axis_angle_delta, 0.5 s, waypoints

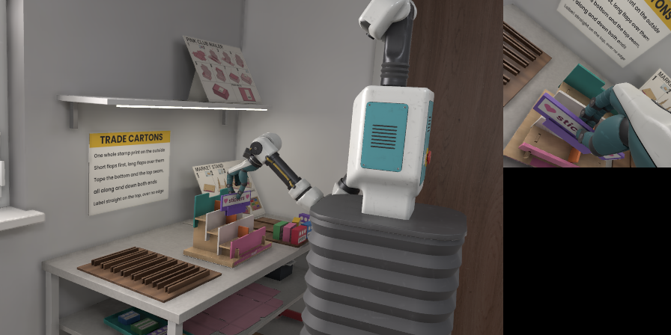R 522 -265 238, 3 -1 -100, 99 -14 3, 1, tips 16 38 124, 23 55 125, 7 53 125, -10 43 56, -22 42 51. Base. Camera -170 1167 575, 40 -90 -15, -91 -42 6

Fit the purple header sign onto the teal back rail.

position: 10.8 -7.8 7.1; rotation: -0.24 -0.93 0.28 13.2; gripper: 0.0; thumb: 0.0 1.5 -0.6; index: -0.1 -0.8 -0.3; middle: -0.1 -0.8 -0.4; ring: 0.0 0.0 0.0; little: 0.1 -0.1 0.1
base: 0.0 0.0 0.0
